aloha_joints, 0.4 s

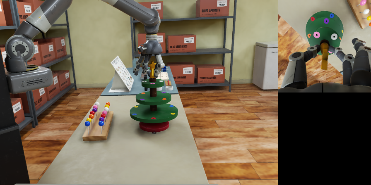R joints 19 40 -17 82 -7 70 -149, 605 -316 308, -1 0 -100, -3 100 0, 22, tips 0 -24 175, 30 94 176, 0 21 177, -30 95 176. Torso joints 858. Base. Camera -308 -1205 580, 65 71 -28, 73 -68 -4
[0.327, 0.706, -0.293, 1.438, -0.122, 1.215, -2.599, 0.15, 0.000, -0.024, 0.175, 0.030, 0.094, 0.176, 0.000, 0.021, 0.177, -0.030, 0.095, 0.176, 0.858, 0.000, 0.000, 0.000]

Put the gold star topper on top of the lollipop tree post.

[0.200, 0.740, -0.491, 1.443, 0.029, 1.236, -1.911, 0.05, 0.000, 0.001, 0.164, 0.030, 0.094, 0.176, 0.000, -0.018, 0.157, -0.030, 0.095, 0.176, 0.858, 0.000, 0.000, 0.000]
